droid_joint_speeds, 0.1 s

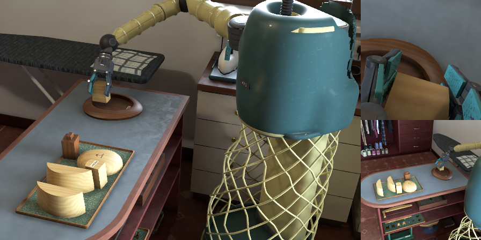R joints 79 94 85 111 114 43 -48, 615 -535 894, 42 48 -77, 76 -65 1, 66. Torso joints 661. Base. Camera 1284 1393 1917, -43 -75 -50, -88 47 5

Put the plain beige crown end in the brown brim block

[-0.03, -0.03, -0.10, -0.03, 0.02, -0.11, -0.07, 0.50, 0.000, 0.000, 0.000, 0.00]
